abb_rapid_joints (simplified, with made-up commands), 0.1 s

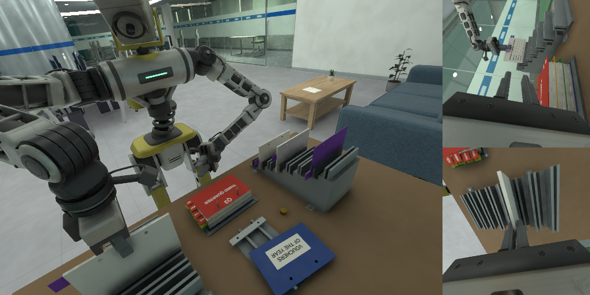R joints 110 44 -118 86 -75 77 -54, 507 -267 222, 1 0 -100, 100 -1 1, 4. L joints 35 43 -109 114 -99 -54 -150, 299 -1 124, 63 -76 16, 22 -2 -97, 23. Torso joints 465. Base. Camera 795 -216 544, -71 45 -54, 59 80 -11
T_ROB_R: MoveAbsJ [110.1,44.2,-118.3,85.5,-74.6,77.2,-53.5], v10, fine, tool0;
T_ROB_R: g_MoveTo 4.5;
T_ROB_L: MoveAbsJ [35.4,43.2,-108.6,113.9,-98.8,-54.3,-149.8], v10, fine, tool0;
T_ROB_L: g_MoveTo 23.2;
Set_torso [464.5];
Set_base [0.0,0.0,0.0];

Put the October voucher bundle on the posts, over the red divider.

T_ROB_R: MoveAbsJ [114.2,42.7,-116.5,83.6,-70.8,83.3,-53.6], v300, fine, tool0;
T_ROB_R: g_MoveTo 0.2;
T_ROB_L: MoveAbsJ [37.0,43.0,-108.4,114.1,-102.9,-54.5,-150.3], v150, fine, tool0;
T_ROB_L: g_MoveTo 27.2;
